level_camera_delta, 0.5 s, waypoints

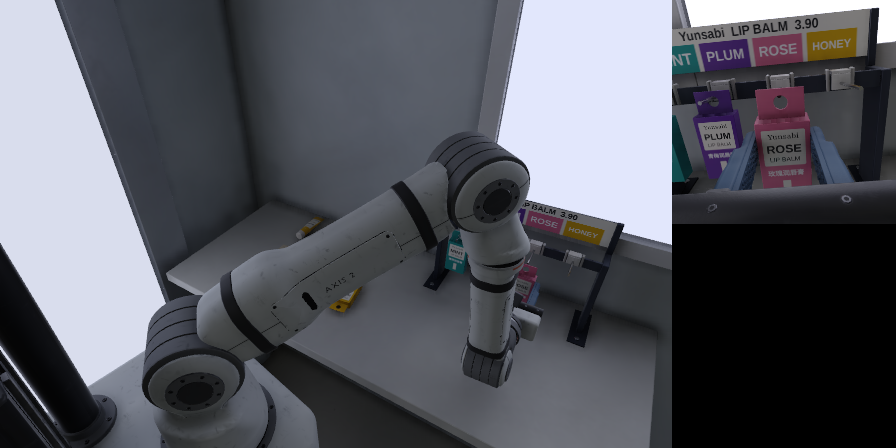R 357 617 654, 55 0 83, 83 1 -55, 45. Base. Camera 1594, -2 57 82, 100 4 0

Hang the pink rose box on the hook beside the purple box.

R508500514499500500497 B500500500
